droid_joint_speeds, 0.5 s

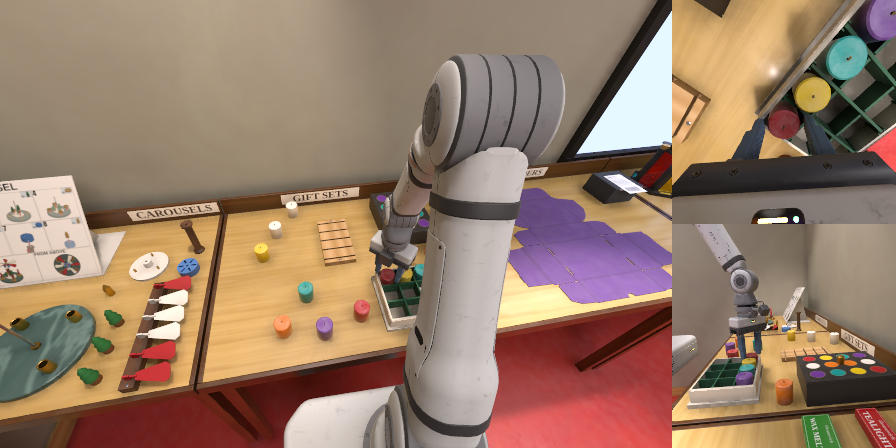R joints 10 22 129 0 30 34, 448 -70 68, -1 0 -100, -69 -72 1, 50. Torso joints 489. Base. Camera 5 139 705, 71 -10 -69, -14 -99 0

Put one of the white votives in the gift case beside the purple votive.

[-0.18, 0.03, -0.24, 0.00, 0.19, 0.03, 0.43, 0.000, 0.000, 0.000, 0.000]
